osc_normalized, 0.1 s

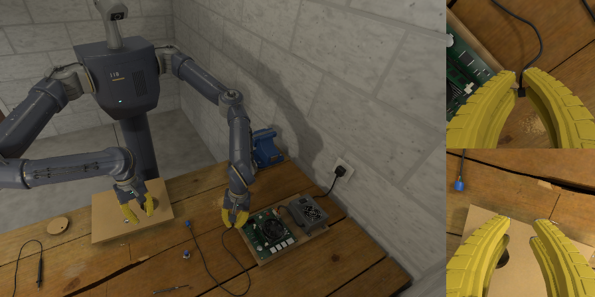R 590 -211 115, 28 1 -96, -3 -100 -2, 30. L 785 61 57, 10 -12 -99, -70 -71 2, 8. Camera 1117 -295 871, -57 48 -67, 62 79 4

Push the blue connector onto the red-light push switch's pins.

[0.000, 0.000, 0.000, 0.000, 0.000, 0.000, 0.48, 0.022, 0.020, 0.004, -0.029, -0.022, -0.192, 1.00]
